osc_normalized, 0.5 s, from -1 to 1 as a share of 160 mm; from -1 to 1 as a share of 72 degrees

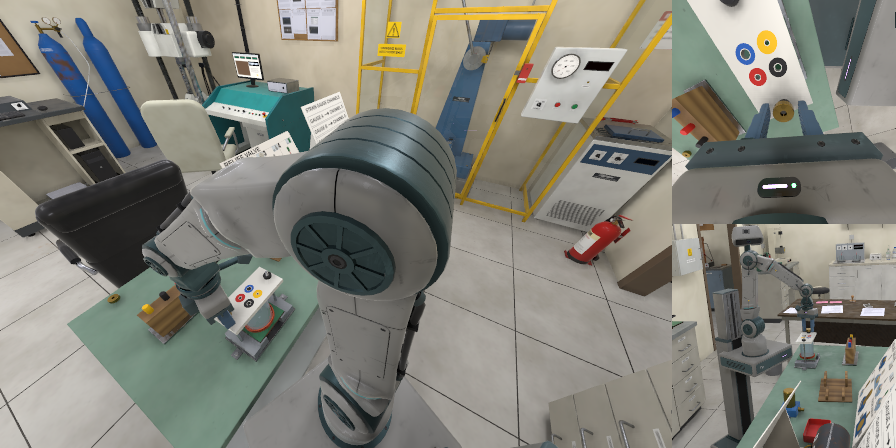R 339 163 1036, 1 -1 -100, -99 -11 -1, 40. Base. Camera -8 101 1528, 61 -44 -66, -59 -81 0

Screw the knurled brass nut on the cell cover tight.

[0.003, 0.001, -0.001, -0.006, 0.005, 0.780, 0.27, 0.000, 0.000, 0.000]
